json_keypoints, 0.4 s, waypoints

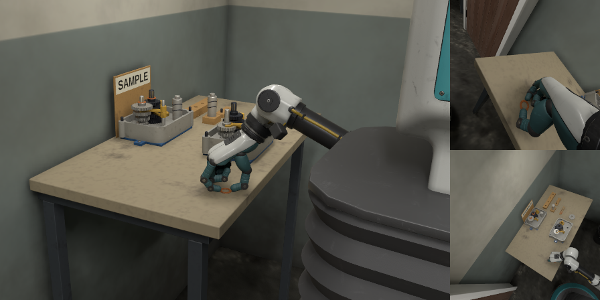R 436 -217 796, 0 0 -100, 81 59 0, 10, tips 18 29 107, 18 63 108, 7 44 71, -10 40 63, -21 39 57. Base. Camera -8 624 1261, 44 -82 -36, -88 -48 4
{"arm": {"points": [436.1, -216.8, 915.8, 423.6, -225.3, 795.8, 447.6, -207.9, 795.7], "thumb": [17.5, 28.9, 106.6], "index": [18.0, 63.4, 107.6], "middle": [6.5, 43.8, 71.3], "ring": [-9.6, 40.1, 63.1], "little": [-21.0, 39.3, 56.7]}, "base": [0.0, 0.0, 0.000]}

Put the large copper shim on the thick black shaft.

{"arm": {"points": [436.6, -216.7, 918.4, 427.9, -222.4, 798.5, 444.1, -210.7, 798.4], "thumb": [18.1, 33.4, 104.6], "index": [18.8, 58.0, 105.5], "middle": [6.6, 43.9, 66.3], "ring": [-9.7, 40.2, 58.5], "little": [-20.8, 40.3, 53.6]}, "base": [-0.1, 0.1, 0.000]}
